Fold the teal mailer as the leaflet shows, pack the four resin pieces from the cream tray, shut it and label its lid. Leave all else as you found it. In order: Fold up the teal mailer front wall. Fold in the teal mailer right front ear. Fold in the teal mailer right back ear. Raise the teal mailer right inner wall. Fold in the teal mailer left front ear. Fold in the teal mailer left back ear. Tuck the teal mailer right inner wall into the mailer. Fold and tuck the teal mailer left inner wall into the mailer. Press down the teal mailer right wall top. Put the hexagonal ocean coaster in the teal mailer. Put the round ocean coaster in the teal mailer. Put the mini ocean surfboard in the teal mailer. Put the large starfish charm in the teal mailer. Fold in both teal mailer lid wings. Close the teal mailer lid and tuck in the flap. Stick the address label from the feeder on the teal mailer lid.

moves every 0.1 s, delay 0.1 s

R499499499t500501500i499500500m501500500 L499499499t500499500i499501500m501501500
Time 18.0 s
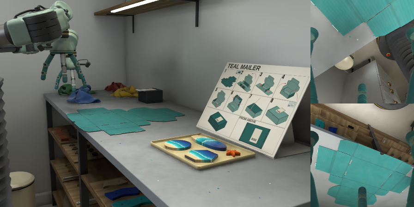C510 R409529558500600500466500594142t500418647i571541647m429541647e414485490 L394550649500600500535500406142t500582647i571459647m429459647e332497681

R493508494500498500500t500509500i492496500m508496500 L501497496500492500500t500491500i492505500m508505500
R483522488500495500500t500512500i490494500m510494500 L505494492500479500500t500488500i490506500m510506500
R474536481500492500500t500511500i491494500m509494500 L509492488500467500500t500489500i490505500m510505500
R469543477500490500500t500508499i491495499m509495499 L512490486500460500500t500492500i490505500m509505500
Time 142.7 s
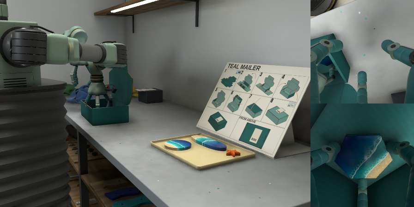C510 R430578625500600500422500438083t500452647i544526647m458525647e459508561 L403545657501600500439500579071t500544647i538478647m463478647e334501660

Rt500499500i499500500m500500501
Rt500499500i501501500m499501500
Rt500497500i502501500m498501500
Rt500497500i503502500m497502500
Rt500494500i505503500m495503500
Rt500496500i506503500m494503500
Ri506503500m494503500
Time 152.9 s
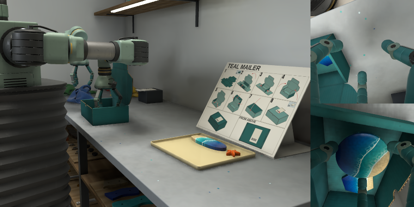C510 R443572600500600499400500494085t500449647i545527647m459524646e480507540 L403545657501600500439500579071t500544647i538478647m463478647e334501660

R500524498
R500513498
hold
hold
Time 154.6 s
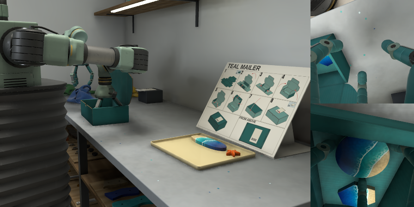C510 R443578600500600500400500494097t500444647i550529646m453527646e479512540 L403545657501600500439500579071t500544647i538478647m463478647e334501660

R500472498i501501500m498501500
R500453499i498498500
R502440493t500501500i499499500m502499500
R505436482t500505500i494496500m507496500
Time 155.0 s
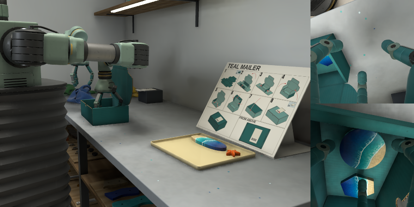C510 R444566600500600500400500494098t500444647i551529646m452528646e480504540 L403545657501600500439500579071t500544647i538478647m463478647e334501660

R512445466500501500500t500501500i497498500m501499500
R518461451500504500500t500502500i495497500m504498500
R523476439500507500500t500499500i500499500m497502500
R525487434500509500500t500499500
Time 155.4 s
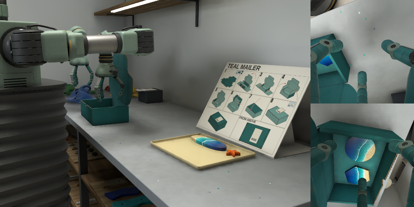C510 R448552587500600501400500497090t500446647i546527646m455526646e487494528 L403545657501600500439500579071t500544647i538478647m463478647e334501660

R529493433499509500500i501501500
R533496435499509500500
R540497440499510500500
R546497445500510500500
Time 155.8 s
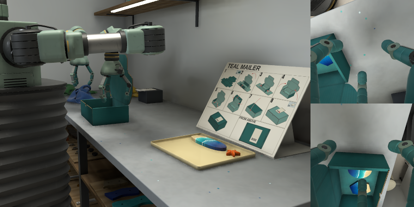C510 R459550567500600500400500508093t500445647i547527646m453528646e495494507 L403545657501600500439500579071t500544647i538478647m463478647e334501660

R553498451500510500500
R558499456499510500500
R561500459499510500500
R562500461499510500500
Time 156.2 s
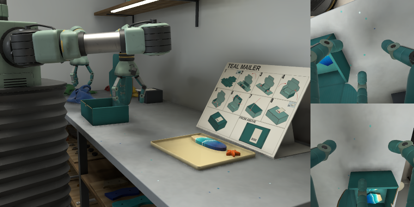C510 R474550554500600500402500517094t500445647i547528646m453528646e497494490 L403545657501600500439500579071t500544647i538478647m463478647e334501660

R562500462500509500500
R562500462500509500500
R562500462500510499500
R562499462500510499500
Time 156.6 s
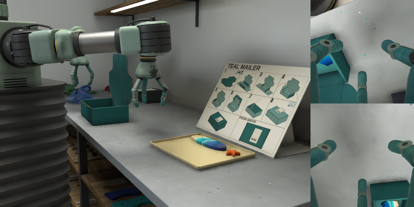C510 R497551540499600500404499529094t500445647i547528646m453528646e495494470 L403545657501600500439500579071t500544647i538478647m463478647e334501660

R562500462500510499500
R562499462500510499500
R562500462500510499500
R561500462499510499500
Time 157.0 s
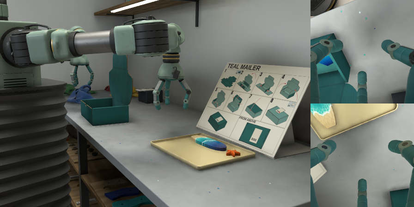C510 R517551528500600500408499539094t500445647i547528646m453528646e493494461 L403545657501600500439500579071t500544647i538478647m463478647e334501660

R561503462500510499500
R559508463500509499500
R554520464500508499500
R546534467499506499500
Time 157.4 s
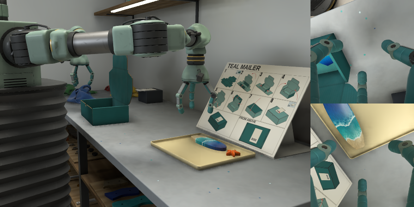C510 R536553516499600501413499549094t500445647i547528646m453528646e493495460 L404545657501600500439500579071t500544647i538478647m463478647e334501660

R533537474499504499500
R518527484
R507512493500501499500
hold
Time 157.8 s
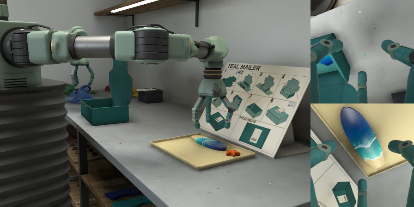C510 R545563510500600500414500552094t500445647i547528646m453528646e494499461 L404545657500600500439500579071t500544647i538478647m463478647e334501660

hold
hold
R498520500
R498539499
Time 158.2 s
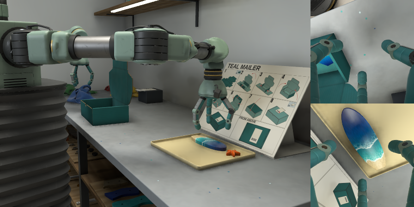C510 R545563510500600500415500552094t500445647i547528646m453528646e494499461 L403545657501600500439500579071t500544647i538478647m463478647e334501660

R498546499
R499536499
R499519499
hold
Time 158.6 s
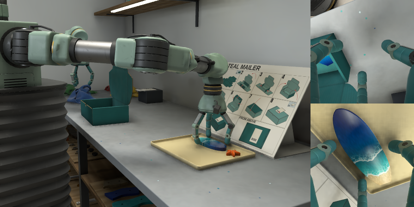C510 R545577510500600500415500552094t500445647i547528646m453528646e494505462 L404545657500600500439500579071t500544647i538478647m463478647e334501660

R498501500
Rt500504500i496498500m504497500
R499500500t500505500i495497500m505497500
hold
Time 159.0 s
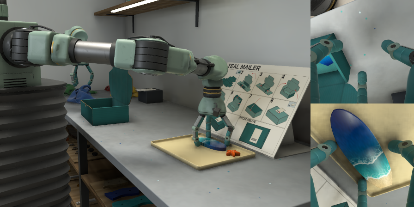C510 R545578510500600500415500552091t500447647i547527646m454527646e494506462 L403545657501600500439500579071t500544647i538478647m463478647e334501660

Rt500504500i495497501m505497501
Rt500504500i495497501m505497501
Rt500504500
Rt500505500i496498500m504498500
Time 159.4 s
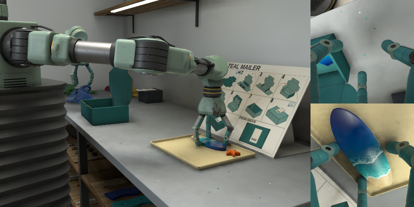C510 R545578510500600500415500552081t500452647i543525647m458524647e494506462 L403545657501600500439500579071t500544647i538478647m463478647e334501660

Rt500505500i496498500m504497500
Rt500505500i496498500m504497500
Rt500505500i496497500m504497500
Rt500505500i496497500m504498500
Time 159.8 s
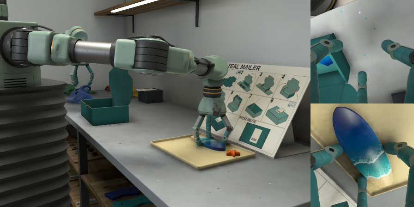C510 R545577510500600500415500552074t500458647i541524647m461522647e494506462 L403545657501600500439500579071t500544647i538478647m463478647e334501660

Rt500501500i496497500m505498500
Rt500499500i500500499m505498500
hold
Rt500504499i496498499m504498499
Rt500509498i490495499m508495498
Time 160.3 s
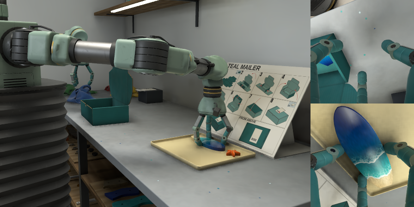C510 R545578510500600500415500552070t500460647i541523646m464521647e494506462 L403545657500600500439500579071t500544647i538478647m463478647e334501660

Rt500512497i485492498m513492497
Ri485491498m512494497
R499499499i487491498m510498498
R499493500i487490498m508502499
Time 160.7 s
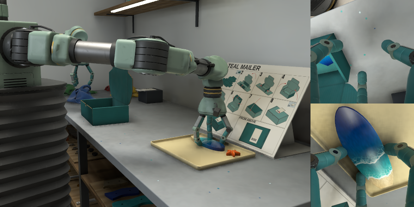C510 R545578510500600500415500552062t500465646i540524646m469515645e494506462 L404545657500600500439500579071t500544647i538478647m463478647e334501660

R499484500
R499467500m508503499
R498454499
R498460499
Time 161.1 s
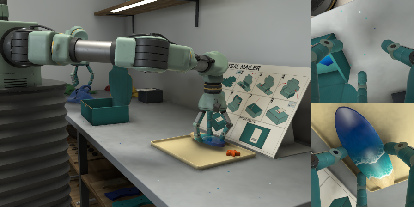C510 R545570510500600500415500552062t500466645i541524646m470517645e494503461 L404545657500600500439500579071t500544647i538478647m462478647e334501660

R498475499
hold
R499496500t500505499i486489497m508503499
hold
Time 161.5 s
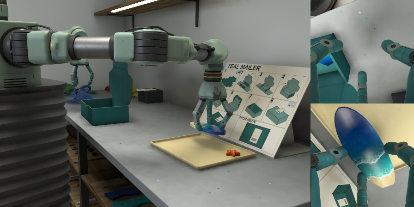C510 R545565509500600500415500552062t500466645i541524646m470517645e493500461 L403545657501600500439500579071t500544647i538478647m463478647e334501660

hold
R487481508
R475465516
R460458525500501500500e499481498
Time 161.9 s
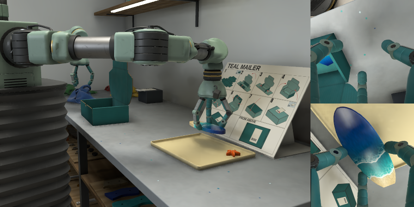C510 R543561511500600500415500552062t500465646i542523646m471518646e493498460 L404545657500600500439500579071t500544647i538478647m463478647e334501660

R451463530m506503499e499484499
R444476534500502500500e500489502
R441486536
R440493537500502501500
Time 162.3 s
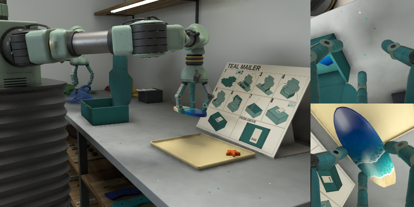C510 R529552520501600500415501553062t500466646i542523646m471518646e493495459 L403545657500600500439500579071t500544647i538478647m463478647e334501660

R439496537
R439497537500502501500
R439498537
R439498537
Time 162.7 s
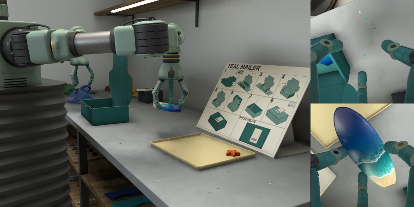C510 R510551532501600500416501555062t500466646i542523646m471518646e494494463 L404545657500600500439500579071t500544647i538478647m463478647e334501660

R439497538500501501500
R438497538500502501500
R438498537
R439498537501502500500
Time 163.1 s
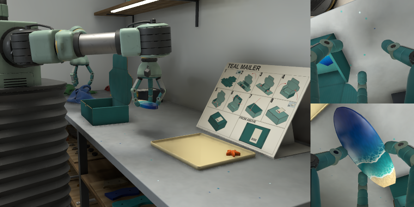C510 R488550546500600499418501557062t500466646i542523646m471518646e497495477 L403545657500600500439500579071t500544647i538478647m463478647e334501660

R439498537
R440498538
R442497540500501501500e496503564
R447498545500502501500e492501567
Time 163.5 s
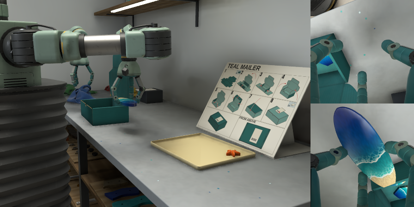C510 R469550559501600500418501558062t500466646i542523646m471518646e497497495 L403545657500600500439500579071t500544647i538478647m463478647e334501660

R452498550
R459499556i484491497m505503499
R465498560501501500500
R470498563
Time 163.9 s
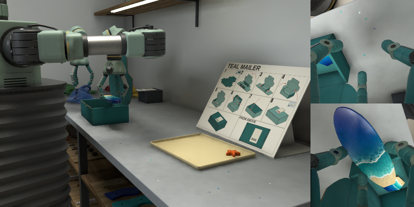C510 R456550574500600499419501559062t500466646i542523646m471518646e494497512 L403545657500600500439500579071t500544647i538478647m463478647e334501660

R473499563
R474499564
R474501563
R475509560
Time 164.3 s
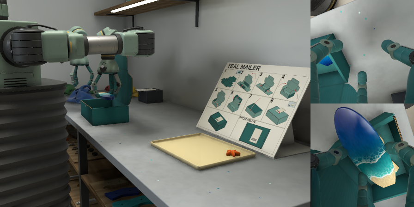C510 R448550595500600499420501559062t500466646i542524646m471518646e485496532 L403545657501600500439500579071t500544647i538478647m463478647e334501660

R477521554
R484539537
R491552520
R497554507
